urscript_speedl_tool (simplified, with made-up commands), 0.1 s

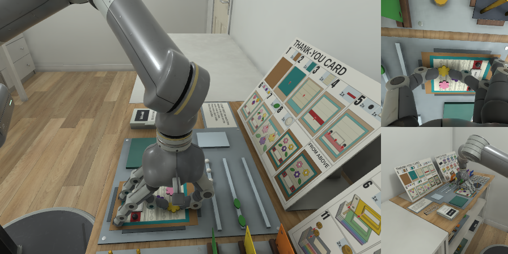R -29 425 312, -4 100 0, -100 -4 -8, 20, tips 0 -25 158, 30 108 169, 0 19 160, -30 108 169. Base. Camera 436, 1 57 82, 100 -2 0

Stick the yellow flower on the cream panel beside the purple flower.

speedl(in_tool([-0.001, 0.000, 0.013, 0.00, 0.00, 0.00]), a=5)
rq_move(246)
set_thumb([0.000, 0.000, 0.000])
set_index([0.000, 0.000, 0.000])
set_middle([0.000, 0.000, 0.000])
set_ring([0.000, 0.000, 0.000])
set_base([0.000, 0.000, 0.00])
